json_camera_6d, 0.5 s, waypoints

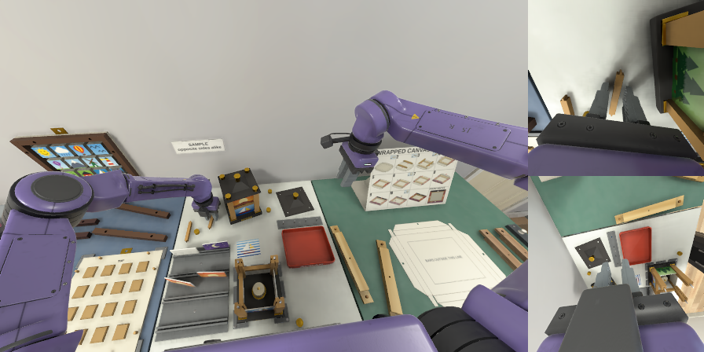R 242 9 530, 0 67 74, 9 74 -67, 22. L -226 177 765, 0 68 74, 100 6 -6, 27. Base. Camera 700, 0 -67 -74
{"right": {"position": [0.242, 0.009, 0.530], "rotation": [0.996, -0.064, 0.059, 0.087, 0.739, -0.668], "gripper": 0.022}, "left": {"position": [-0.226, 0.177, 0.765], "rotation": [0.089, -0.735, 0.673, 0.996, 0.063, -0.062], "gripper": 0.027}, "base": [0.000, 0.000, 0.000]}

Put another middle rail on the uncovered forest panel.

{"right": {"position": [0.242, 0.009, 0.530], "rotation": [0.996, -0.064, 0.059, 0.087, 0.739, -0.668], "gripper": 0.022}, "left": {"position": [-0.226, 0.177, 0.766], "rotation": [0.088, -0.736, 0.672, 0.996, 0.063, -0.062], "gripper": 0.000}, "base": [0.000, 0.000, 0.000]}
